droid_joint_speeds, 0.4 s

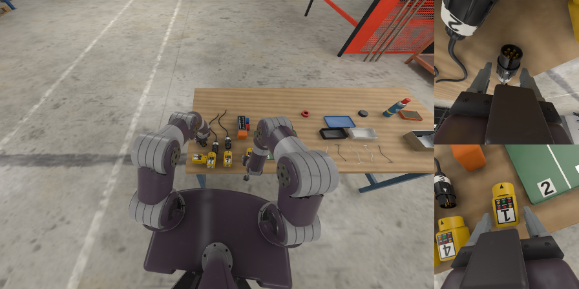R joints -13 32 66 92 16 -47 4, 423 -154 882, 62 -7 -78, -11 -99 0, 72. L joints -8 42 62 45 -38 22 -100, 538 173 870, 26 19 -95, -60 80 0, 64. Torso joints 827. Camera 13 7 1688, 52 5 -85, 10 -99 0

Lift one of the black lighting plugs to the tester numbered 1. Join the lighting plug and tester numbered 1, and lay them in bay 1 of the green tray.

[0.01, 0.06, -0.01, -0.06, -0.01, 0.02, -0.01, 0.23, 0.01, 0.07, -0.03, -0.04, 0.00, 0.00, 0.00, 0.32, 0.000]
